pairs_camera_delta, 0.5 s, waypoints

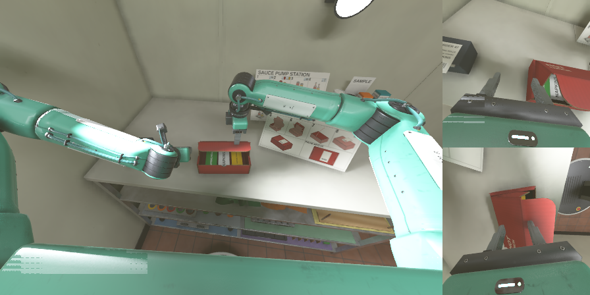R 60 -47 599, -1 60 80, 3 80 -60, 50. L -167 10 600, -3 -14 99, 100 -1 3, 70. Base. Head 3 47. Camera 601, 0 -68 -74

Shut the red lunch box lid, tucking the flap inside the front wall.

R: position x=-2 y=+7 z=+0 rotation rx=+3.3 ry=-0.2 rz=+0.1 grip=+1 | L: position x=-11 y=-46 z=+52 rotation rx=-22.4 ry=+0.2 rz=+0.0 | base forward=+0 left=+0 turn_left=+0.1
